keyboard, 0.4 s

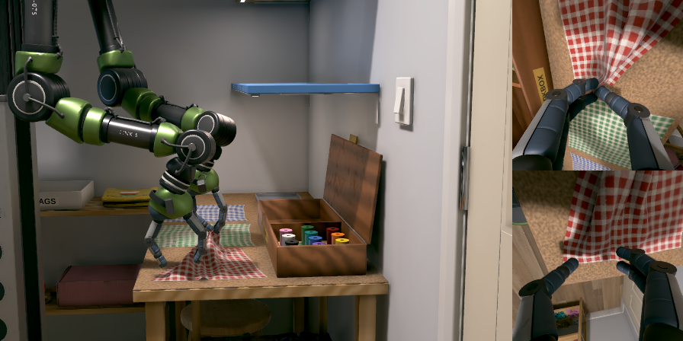R -162 366 1305, 14 99 1, 99 -14 8, 55, tips 0 -37 145, 12 35 147, -12 35 147. L -105 346 1501, 26 97 2, -96 26 -6, 0, tips 0 6 145, 12 -7 147, -12 -6 147. Base. Camera 410, 0 14 99, 100 1 0

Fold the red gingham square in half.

R> d37 f6 w9 k1 j5
